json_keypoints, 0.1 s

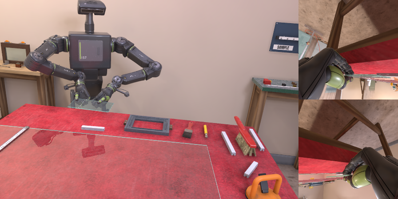R 438 -108 34, 96 -29 5, 18 45 -87, 0, tips 9 33 124, 20 42 121, 6 49 124, -12 59 122, -25 64 111. L 490 8 30, 87 -50 5, 21 45 87, 0, tips 9 -33 124, 20 -42 121, 5 -50 124, -13 -58 122, -27 -62 112. Base. Camera 1880 -149 593, -89 30 -35, 29 95 7
{"right": {"points": [323.0, -73.4, 28.1, 435.8, -113.0, 42.4, 439.4, -104.0, 24.9], "thumb": [9.2, 33.2, 124.2], "index": [19.6, 41.8, 120.8], "middle": [6.0, 49.4, 123.9], "ring": [-11.8, 58.6, 121.9], "little": [-25.2, 64.0, 111.5]}, "left": {"points": [386.3, 68.1, 24.5, 492.3, 12.8, 39.0, 488.1, 3.9, 21.6], "thumb": [9.3, -33.2, 123.9], "index": [19.9, -42.0, 120.6], "middle": [4.7, -49.9, 123.7], "ring": [-13.1, -57.7, 122.2], "little": [-26.6, -62.5, 111.7]}, "base": [0.0, 0.0, 0.000]}

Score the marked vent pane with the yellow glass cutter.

{"right": {"points": [323.4, -72.4, 26.7, 435.4, -113.9, 42.1, 439.8, -103.2, 25.8], "thumb": [31.4, 93.2, 78.3], "index": [19.9, 39.3, 119.5], "middle": [5.3, 40.1, 118.8], "ring": [-11.8, 48.5, 116.9], "little": [-36.3, 48.9, 108.3]}, "left": {"points": [385.3, 65.3, 24.0, 492.7, 12.9, 38.8, 487.9, 2.3, 22.5], "thumb": [29.8, -91.3, 80.4], "index": [19.5, -39.6, 119.5], "middle": [4.3, -42.7, 119.9], "ring": [-11.2, -43.7, 116.0], "little": [-33.2, -47.3, 107.7]}}
